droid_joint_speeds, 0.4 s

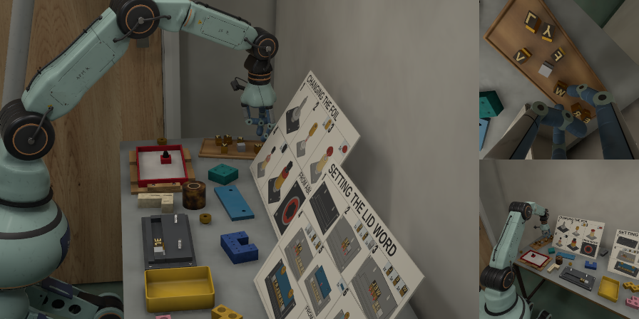R joints -14 29 74 -3 66 9, 549 139 59, -1 1 -100, 99 10 -1, 34, tips 0 29 102, 20 11 147, -20 11 147. Torso joints 136. Base. Camera 182 -1805 901, 15 89 -42, 99 -16 1

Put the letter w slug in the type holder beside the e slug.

[0.00, 0.02, 0.01, 0.00, -0.03, 0.00, 0.76, 0.000, 0.000, 0.000, 0.000, 0.000, 0.000, 0.000, 0.000, 0.000, 0.000, 0.000, 0.000, 0.000]
